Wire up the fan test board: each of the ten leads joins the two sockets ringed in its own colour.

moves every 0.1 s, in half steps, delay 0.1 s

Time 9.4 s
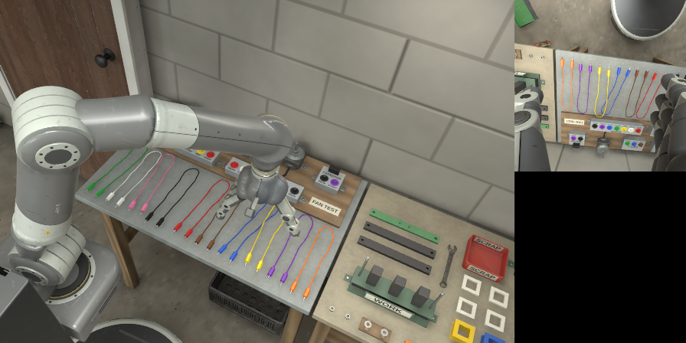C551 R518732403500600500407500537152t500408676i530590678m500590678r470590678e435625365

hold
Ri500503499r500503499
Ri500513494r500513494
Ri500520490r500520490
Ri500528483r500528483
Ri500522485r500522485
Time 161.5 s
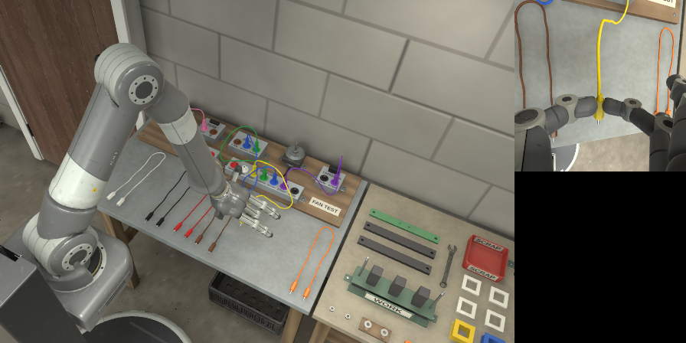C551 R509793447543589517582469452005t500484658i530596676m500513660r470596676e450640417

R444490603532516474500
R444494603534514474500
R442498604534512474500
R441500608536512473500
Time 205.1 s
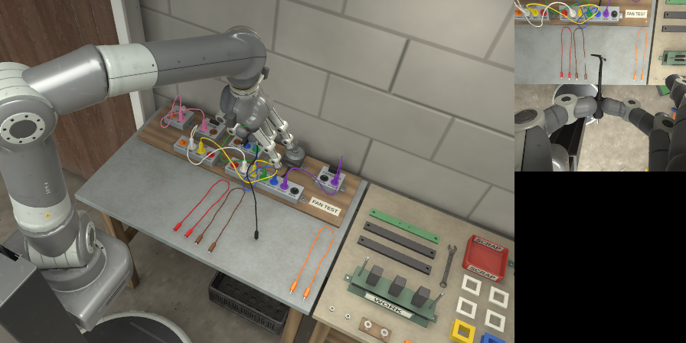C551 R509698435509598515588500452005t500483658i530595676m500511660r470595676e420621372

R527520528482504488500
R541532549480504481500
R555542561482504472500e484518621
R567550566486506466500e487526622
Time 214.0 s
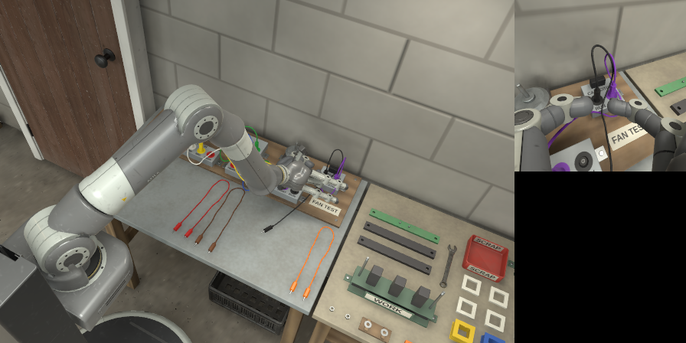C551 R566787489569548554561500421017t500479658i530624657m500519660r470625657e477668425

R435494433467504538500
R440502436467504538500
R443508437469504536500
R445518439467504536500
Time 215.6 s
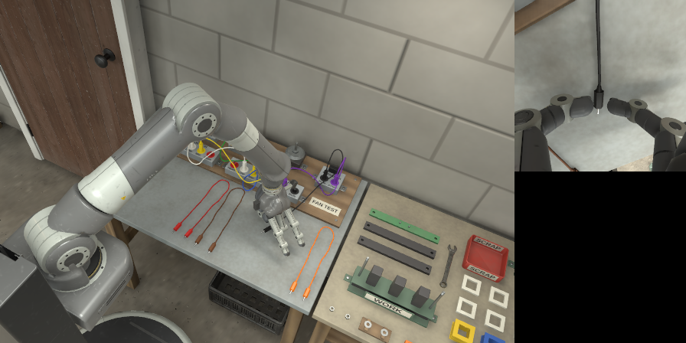C551 R532817453506600492557490419017t500479658i530624657m500519660r470625657e477670426

hold
R502510499
R504522499500502500500
R503526497
R501520498
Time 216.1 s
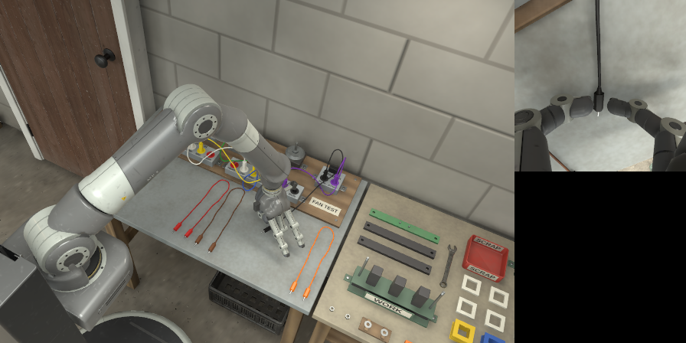C551 R533820453506600492557490418017t500479658i530624657m500519660r470625657e478672427

R499512498
R498506501
hold
R500502500
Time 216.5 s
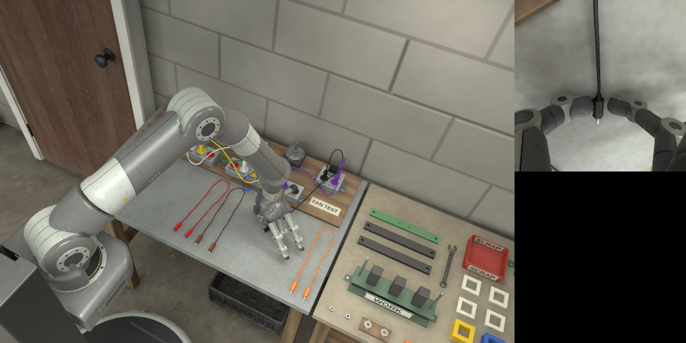C551 R533823453506600492557490418017t500479658i530624657m500519660r470625657e479674427

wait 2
Rt500501500m500498500
Rt500505500m500495500
Rm500495500
Rm500495500
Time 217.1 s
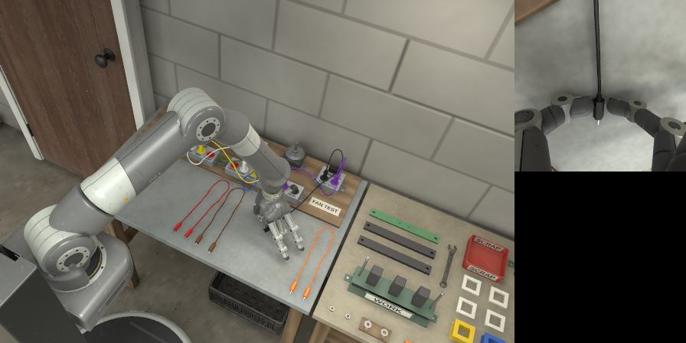C551 R533823453506600492557490418014t500480658i530624657m500517660r470625657e479675427

Rt500504500m500495500
Rt500499500m500498499
Rt500501499i500498502m500495497r500496503
Rt500501498i500497503r500495504
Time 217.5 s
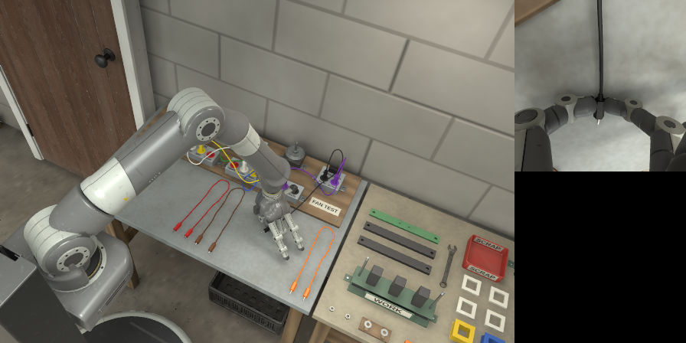C551 R533823453506600492557490418007t500483658i530624657m500514661r470625657e479675427

Rt500504498i500496504m500495497r500494505
Ri500495505m500495498r500494505
Ri500493505r500494504
Rt500503499i500495504r500496503
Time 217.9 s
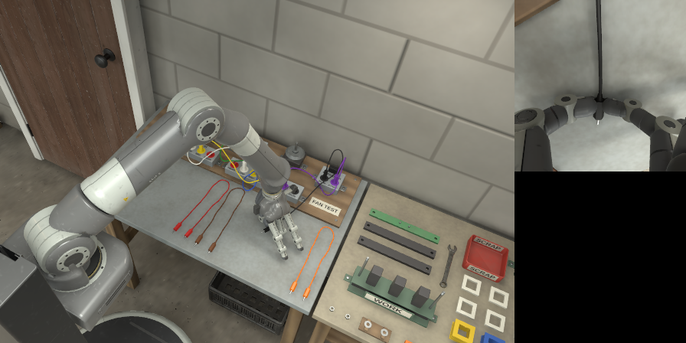C551 R533823453506600492557490418006t500483657i530620661m500513660r470617663e479675427

R500494500
R500486500i500498501r500499501
R500478500
R501472502t500504498i500497502m500494497r500498502
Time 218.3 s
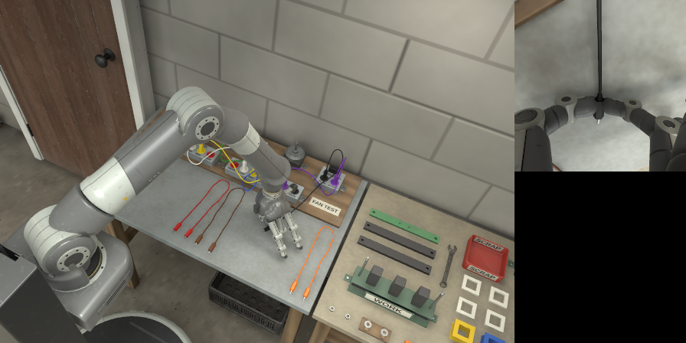C551 R533821453506600492557490418005t500484658i530615665m500512660r470614665e479674427

R501454504505502495500i500497502m500493497r500497502
R503436503515502487500t500505498i500496503r500495503
R504430505526500480500t500505497i500495503m500492496r500497502
R504440507530496475500t500506497i500495503m500491495r500496503
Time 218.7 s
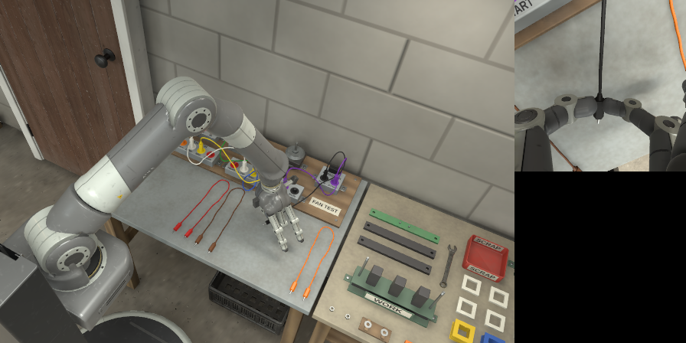C551 R534810454513599500555493417005t500484658i530611667m500512660r470610668e475665424

R505452511534492472500i500495503m500490495r500495503
R505460511534490472500t500507496i500495503m500489494
R507466510536484471500i500495503m500488494
R510470514537478471500t500508495i500495503r500496502e542494405
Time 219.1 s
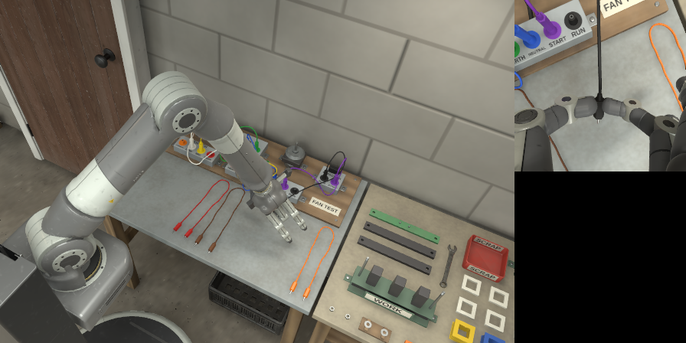C551 R535799457532591525560500420005t500484658i530605671m500512660r470605671e472652411

R517474516539472470500i500495503m500487493r500495503e553512402
R516478520542468472500t500509495i500495503m500486492r500494503e561530406
R515482523542464474500i500495502r500494503e568550404
R517486524541462476500e572566401
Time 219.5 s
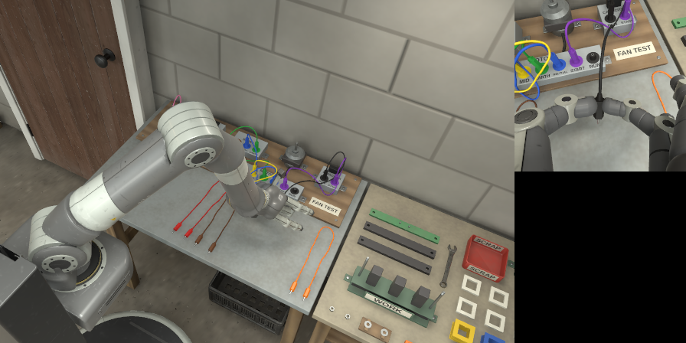C551 R538793461542571557577506436005t500484658i530599674m500512660r470600674e481653392

R519490524538464479500i500497501r500496502e568578408
R521494523534466482500e557580424
R522498525532468483500
R525502528531468485500
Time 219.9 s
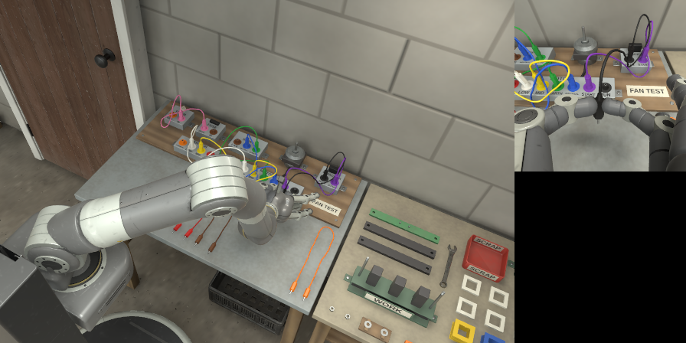C551 R542790467533547582592506460005t500484658i530596675m500512660r470596676e494667375

R529504536529466486500
R536506546530464487500
R539518558526464490500i500499501r500499500
R541534565519470493500
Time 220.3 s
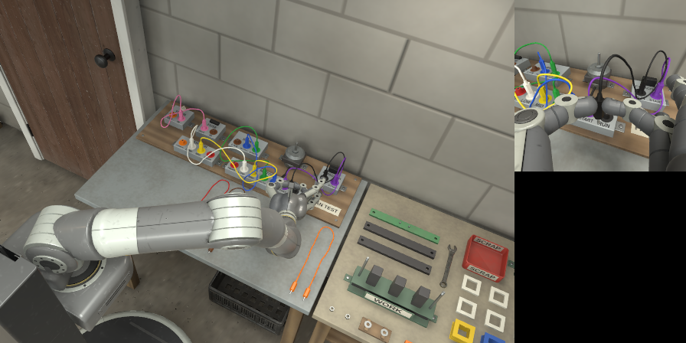C551 R549790477513524596599502486005t500484658i530596675m500512660r470595676e503687369

R532546555512482497500
R517548539
R507536519
hold
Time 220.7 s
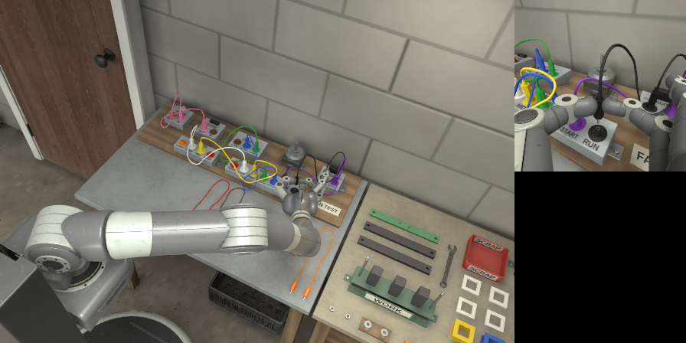C551 R554799487501517599600500499005t500484658i530595676m500512660r470594676e507709378

R502504499
hold
R500500500
R501504502
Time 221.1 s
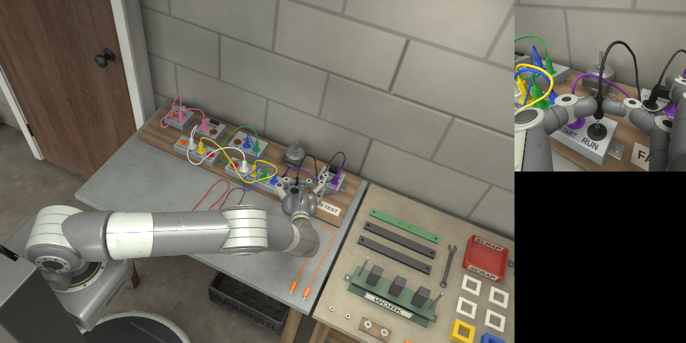C551 R554800487502517598600500498005t500484658i530595676m500512660r470594676e508711378

R499508502
R499512502
R498510501
R500508500
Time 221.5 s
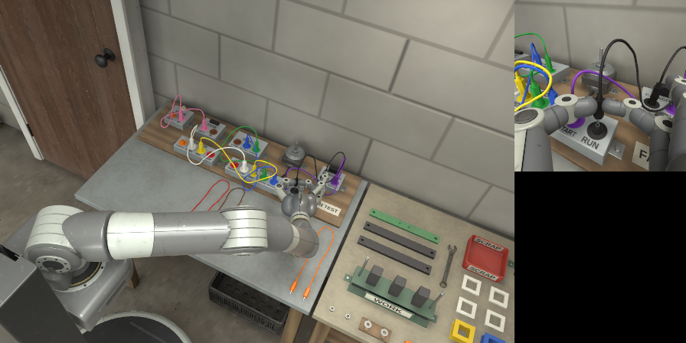C551 R554802488502517598600500498005t500484658i530595676m500512660r470594676e508712379

R500506500
R498504494
R500504485
R500504485
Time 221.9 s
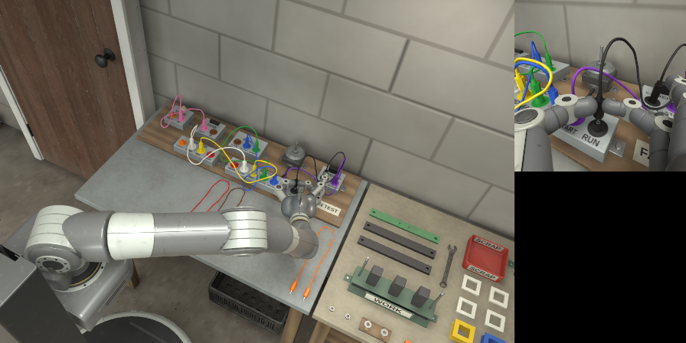C551 R554803487502517598600500498005t500484658i530595676m500512660r470594676e508713379

hold
hold
hold
hold
